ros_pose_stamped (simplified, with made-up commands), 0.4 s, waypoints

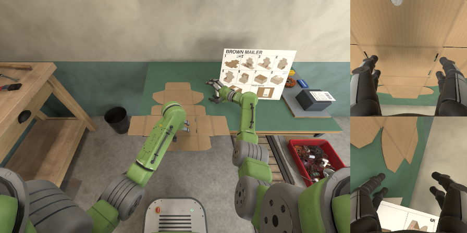R 756 -227 84, 74 54 -41, 28 31 91, 100, tips 18 -58 147, 18 58 147, -18 58 147, -18 -58 147. L 498 0 53, 33 -2 -94, 1 100 -2, 126, tips 18 74 146, 18 -74 147, -18 -74 147, -18 74 147. Base. Head 0 54. Camera 105 -1 706, 58 0 -81, 0 -100 0
right_pose: {position: {x: 0.7556, y: -0.2270, z: 0.0840}, orientation: {x: 0.349, y: 0.764, z: 0.472, w: 0.267}}
right_gripper: {position: 0.0996}
right_thumb: {thumb_x: 0.0184, thumb_y: -0.0579, thumb_z: 0.1471}
right_index: {index_x: 0.0184, index_y: 0.0577, index_z: 0.1465}
right_middle: {middle_x: -0.0184, middle_y: 0.0575, middle_z: 0.1468}
right_ring: {ring_x: -0.0184, ring_y: -0.0575, ring_z: 0.1469}
left_pose: {position: {x: 0.4978, y: 0.0005, z: 0.0530}, orientation: {x: 0.002, y: 0.986, z: -0.009, w: 0.168}}
left_gripper: {position: 0.1261}
left_thumb: {thumb_x: 0.0181, thumb_y: 0.0744, thumb_z: 0.1462}
left_index: {index_x: 0.0184, index_y: -0.0741, index_z: 0.1465}
left_middle: {middle_x: -0.0184, middle_y: -0.0741, middle_z: 0.1465}
left_ring: {ring_x: -0.0184, ring_y: 0.0740, ring_z: 0.1466}
base: {forward: 0.0000, left: 0.0000, turn_left: 0.000}
head: {pan: -0.001, tilt: 0.948}

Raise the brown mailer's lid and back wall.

right_pose: {position: {x: 0.7562, y: -0.2253, z: 0.0761}, orientation: {x: 0.348, y: 0.764, z: 0.472, w: 0.269}}
right_gripper: {position: 0.0997}
right_thumb: {thumb_x: 0.0190, thumb_y: -0.0578, thumb_z: 0.1463}
right_index: {index_x: 0.0184, index_y: 0.0585, index_z: 0.1468}
right_middle: {middle_x: -0.0184, middle_y: 0.0578, middle_z: 0.1468}
right_ring: {ring_x: -0.0184, ring_y: -0.0578, ring_z: 0.1468}
left_pose: {position: {x: 0.4799, y: -0.0140, z: 0.0470}, orientation: {x: 0.003, y: 0.987, z: -0.007, w: 0.163}}
left_ring: {ring_x: -0.0184, ring_y: 0.0741, ring_z: 0.1465}
base: {forward: 0.0002, left: 0.0006, turn_left: 0.000}
